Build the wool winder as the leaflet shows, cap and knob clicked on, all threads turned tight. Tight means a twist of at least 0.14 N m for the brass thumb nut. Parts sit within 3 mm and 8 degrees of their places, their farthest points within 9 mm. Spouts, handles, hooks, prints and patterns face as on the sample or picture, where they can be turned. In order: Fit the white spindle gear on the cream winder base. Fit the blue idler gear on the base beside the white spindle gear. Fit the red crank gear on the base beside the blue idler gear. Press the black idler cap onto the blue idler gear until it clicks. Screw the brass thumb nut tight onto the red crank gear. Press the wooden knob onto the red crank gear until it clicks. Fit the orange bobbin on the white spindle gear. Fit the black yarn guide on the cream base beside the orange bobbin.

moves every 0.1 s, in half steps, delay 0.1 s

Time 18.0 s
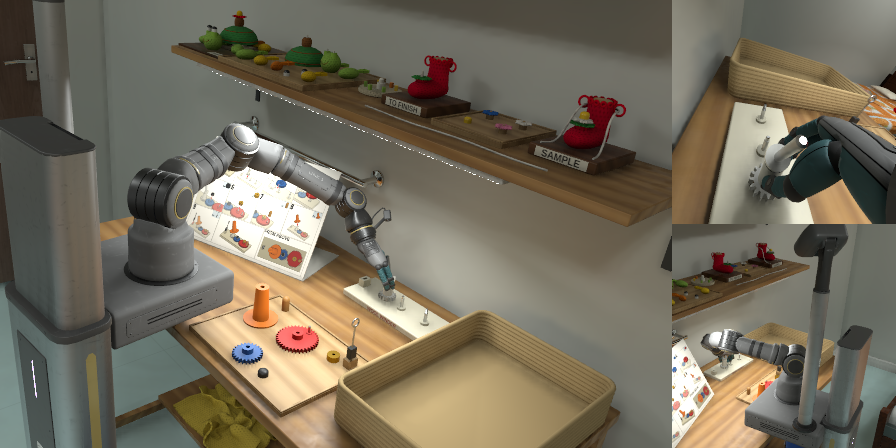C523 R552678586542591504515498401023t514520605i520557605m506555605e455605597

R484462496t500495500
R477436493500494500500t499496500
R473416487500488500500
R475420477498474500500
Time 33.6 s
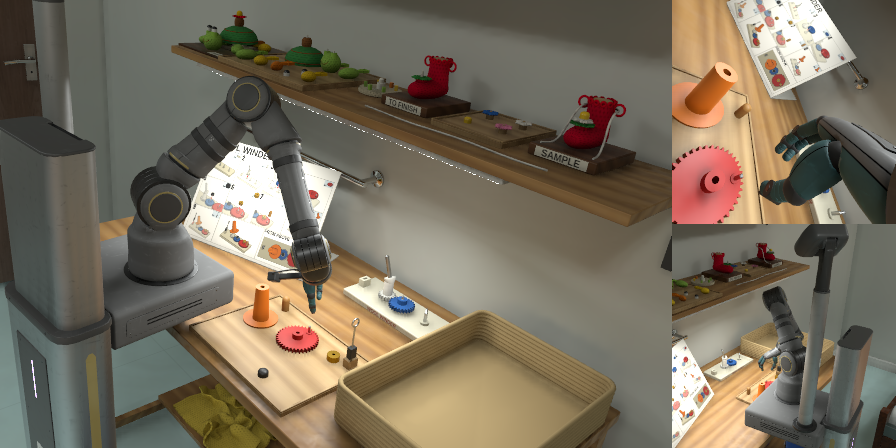C523 R506670541509599507506492599035t512516605i520563606m505563605e469567551

R468522478486476516500
R481528488491486509500
R493524495
hold
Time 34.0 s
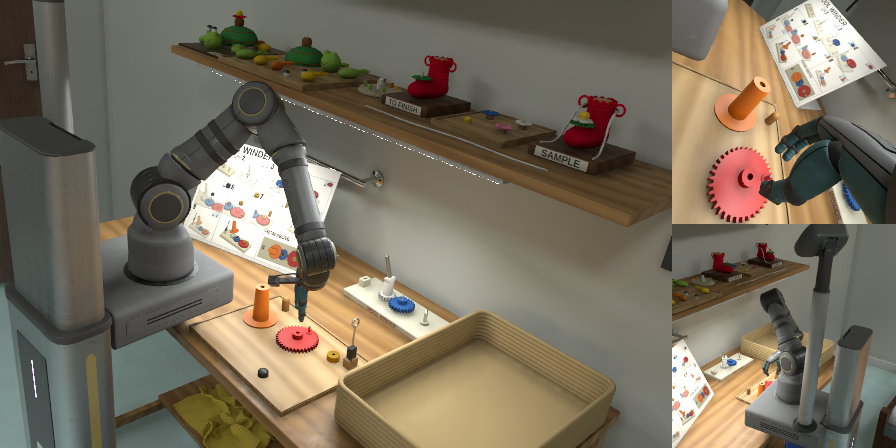C523 R501673537500600501493499600035t512516605i520563606m505563605e471570553

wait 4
R500500502
hold
hold
R502518504500498502500t500499500
R502538504
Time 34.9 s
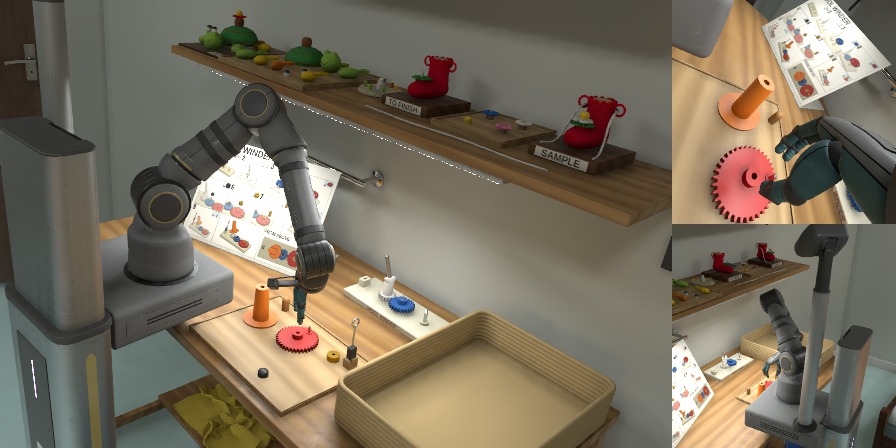C523 R500674537500600500493500600035t512516605i520563606m505563605e472571553

R502552504
R502552502
R500544502
R500536500
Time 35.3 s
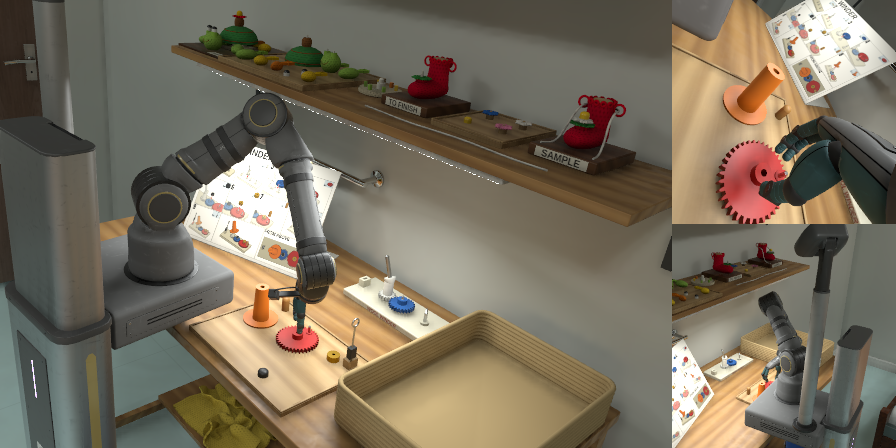C523 R500682538499600500492500600036t512515605i520563606m505563605e477576553

R500522500498500498500
hold
hold
R500498500500500500500
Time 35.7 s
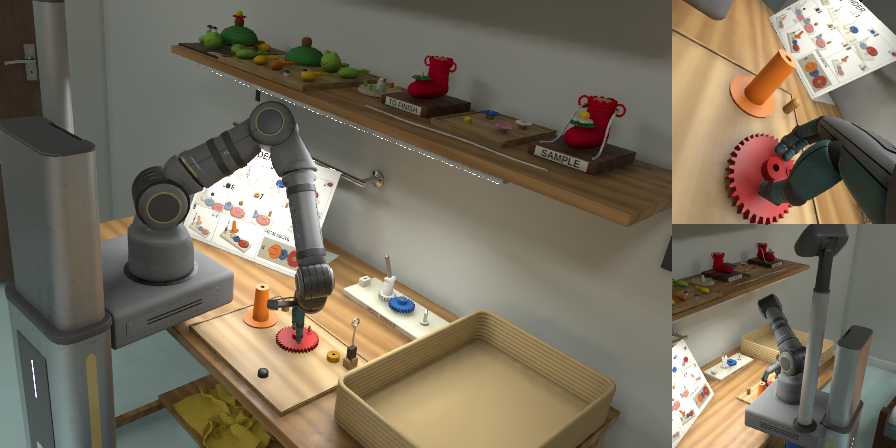C523 R500687538500600500492500600036t512515605i520563606m505563605e479579553

hold
Rt500503500i500496500m500497500
R502500500t500509500i500491500m500492500
R502500498t500508500i500493500m500493500
Rt501506499i500497499m500498499
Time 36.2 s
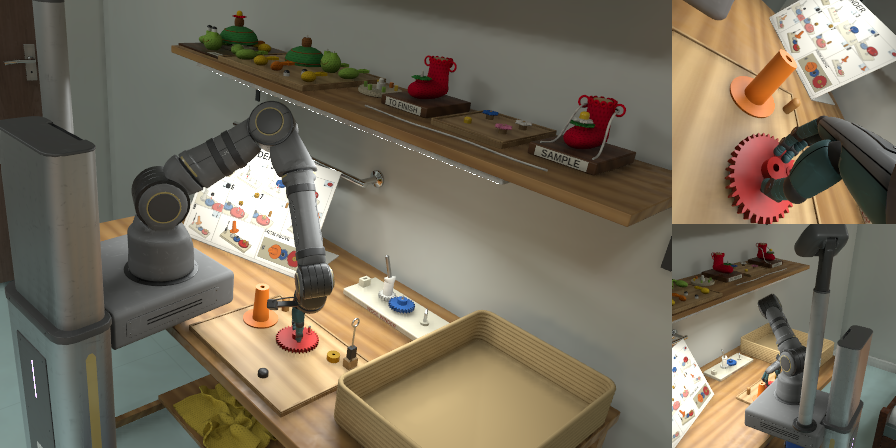C523 R500687538500600500492500600025t512520605i520557606m505558605e479579553

Rt501510498i500495499m500496499
Rt501513496i499493498m500495498
Rt501511497
Rt501511497i499492498m500495499
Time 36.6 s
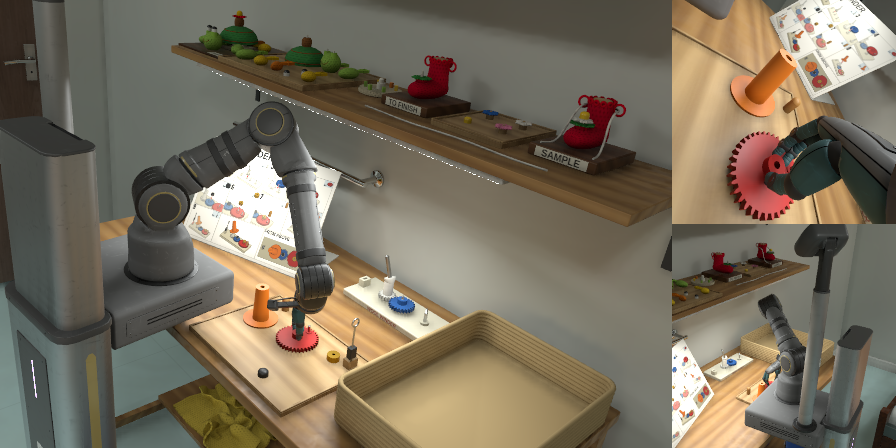C523 R501687537500600500492500600017t513526604i520555605m505554604e479579552

hold
Rt501508498m500497499
R500496500t501507498i499494498m500498499
R502480502500502500500
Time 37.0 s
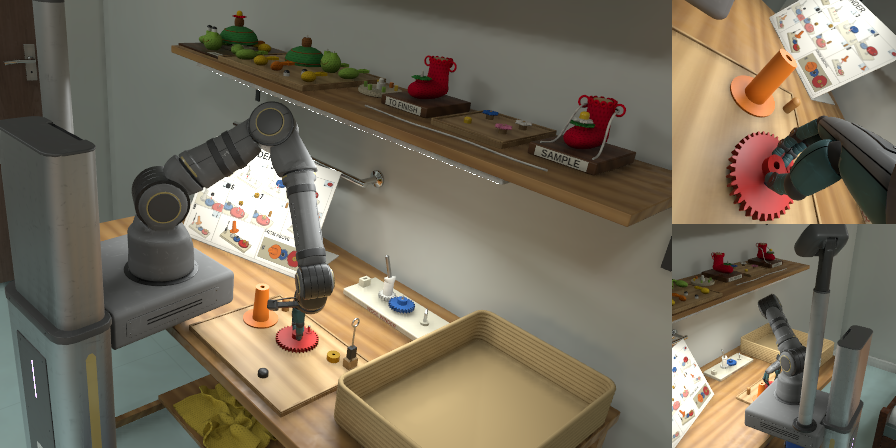C523 R500687537500600500492500600016t512525604i520554605m506553604e479579552

R504464502
R515454506507510495500i499495499
R529454510513518490500
R543462513520528484500
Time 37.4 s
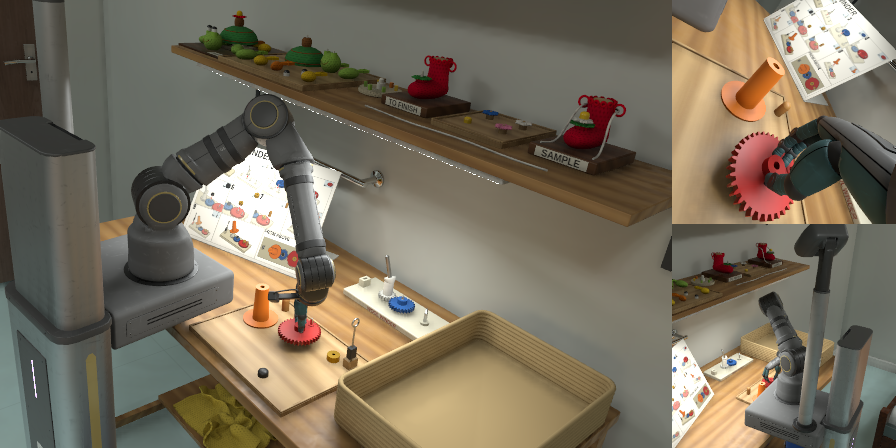C523 R502681538501600502495498600017t512525604i520555605m506553604e477576553

R548472516522534483500t502510497i499493498
R552478516520536480500t502511497m499497499
R554482517519538480500i499492498
R556482519519540480500t502512497m500496499
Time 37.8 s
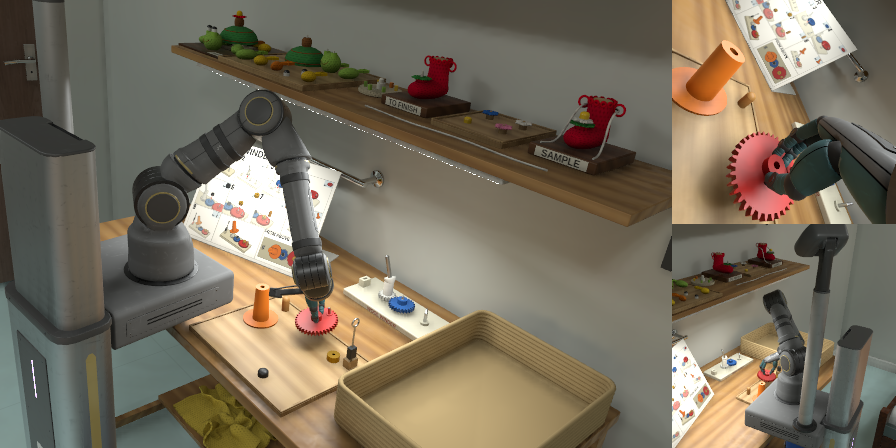C523 R511676541513598512514486598016t513525604i520555605m505553604e475573549

R558484519516540482500i499491498m500496499
R558484521514540482500
R560484523512542481500e493494507
R562482524510544483500
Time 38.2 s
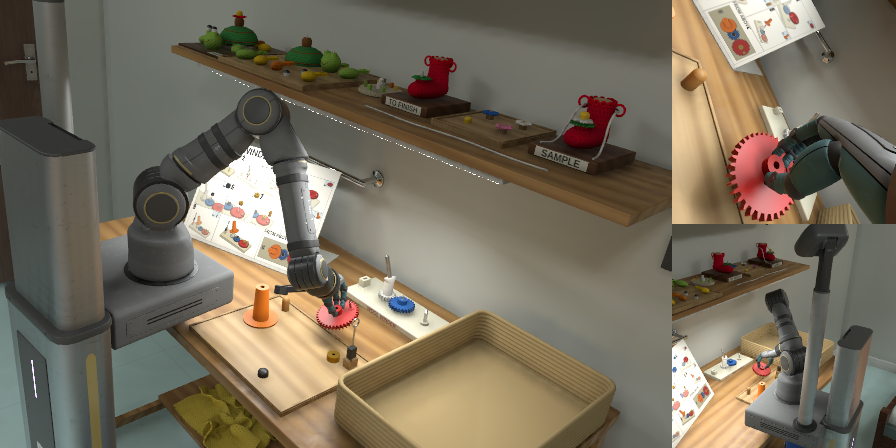C523 R521673544528595516535474590016t513525604i520554606m505553604e474571547

R565484526508544487500
R569484526505544491500
R571486529503546494500
R573486529500546498500
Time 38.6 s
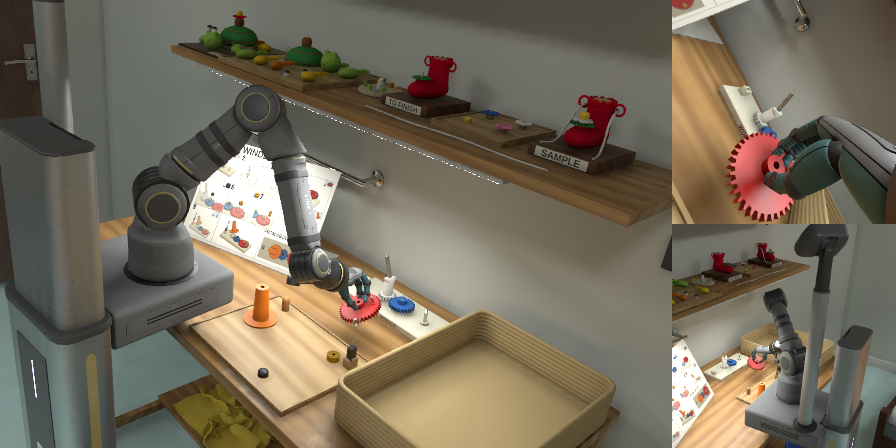C523 R533670548539592512555467577016t513525604i520554606m505553604e473570549

R577486531500546504500
R579488530499546510500
R579490530500546514500
R577492529502544518500
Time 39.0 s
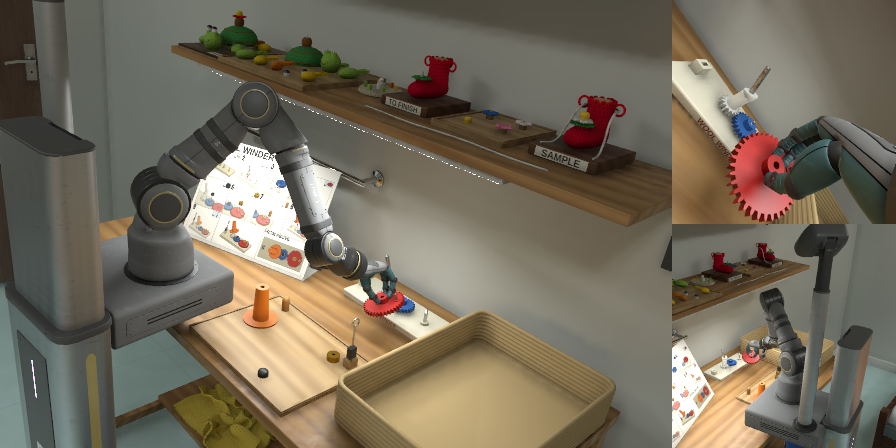C523 R547669553537593501575469559016t513525604i520554606m505553604e470569554

R575494529501540522500
R573494527503538525500
R570496524505536527500
R558496519505532523500
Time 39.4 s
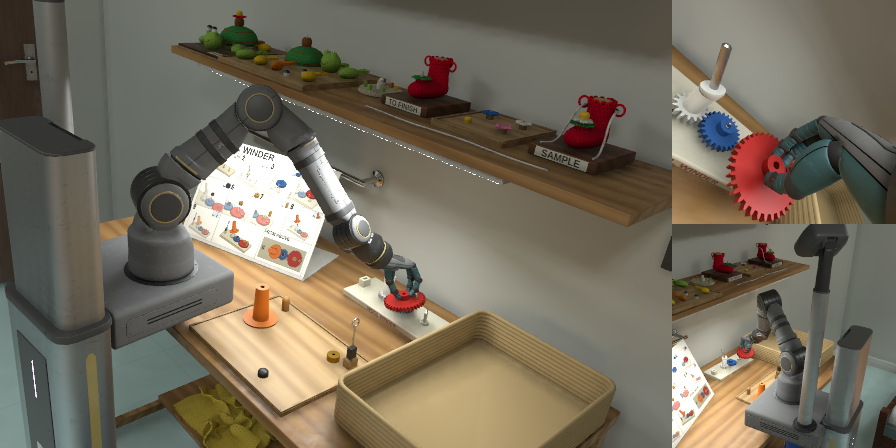C523 R559668557524597495590480538016t513525604i520554606m505553604e471571556

R547500514504526519500
R541496511504522515500
R541492509505520513500
R549490510508524515500
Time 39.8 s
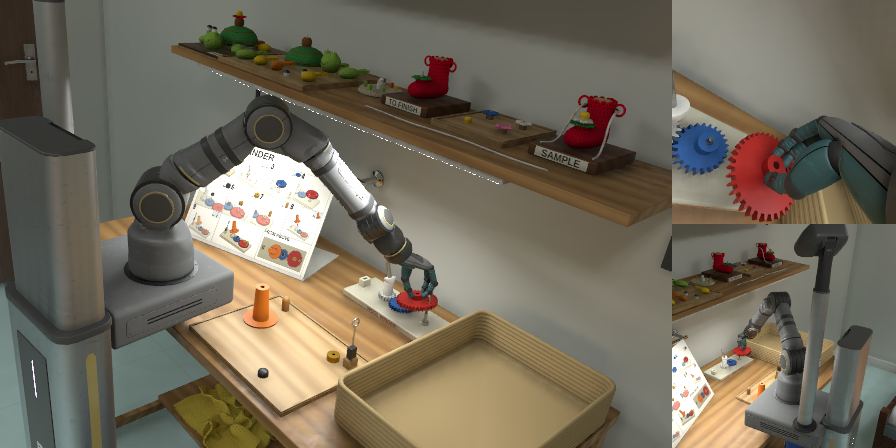C523 R566669560511599495597491523016t513525604i520554606m505553604e477574544

R545502513512524520500
R533520512510518517500
R517528508507510511500
R507522505
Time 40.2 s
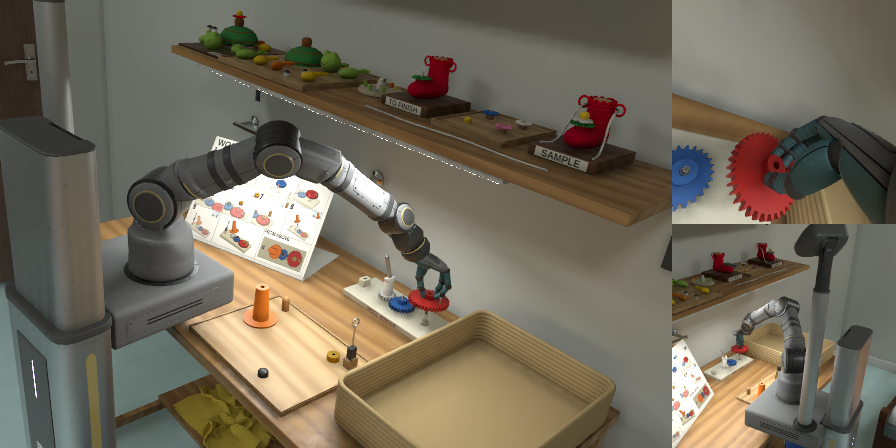C523 R573670562500600499599500510016t513525604i520554606m505553604e483583532

hold
hold
hold
hold
R496500500502500496500
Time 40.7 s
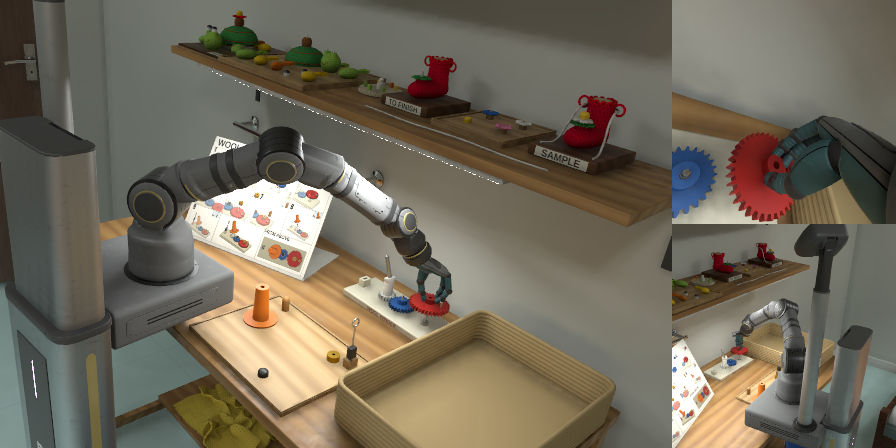C523 R574672562499600500600501509016t513525604i520554606m505553604e485586532

R494502497505500495500
R492504497505500495500
R496508500
R498510500
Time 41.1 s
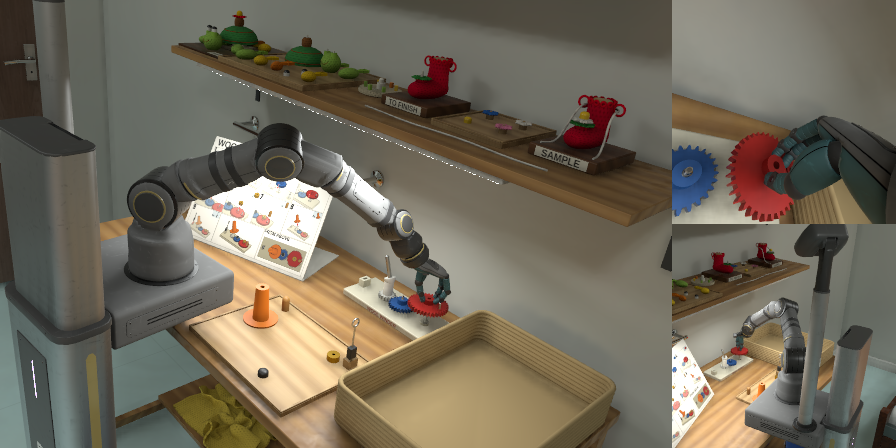C523 R573673562502600502600498509016t513525604i520554606m505553604e484585533

R500512500
R500512500
R500512500
R500512502
